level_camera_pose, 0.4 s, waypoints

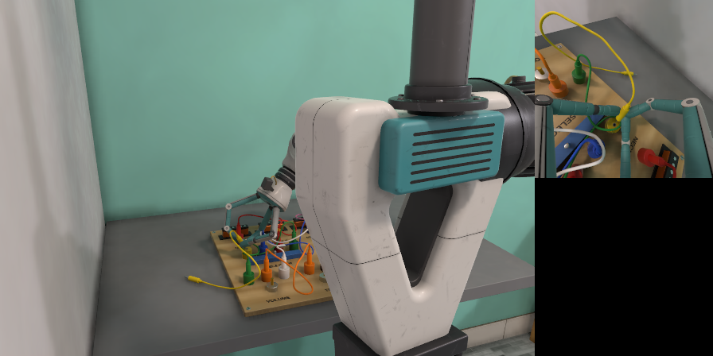R -85 481 902, -60 71 -38, -54 0 84, 5, tips 0 -12 165, 5 5 164, -4 6 164. Base. Camera 516, 0 31 95, 100 1 0
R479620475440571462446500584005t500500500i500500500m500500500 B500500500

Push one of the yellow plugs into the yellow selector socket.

R481622476441572462446500584001t500514491i487490492m511490491
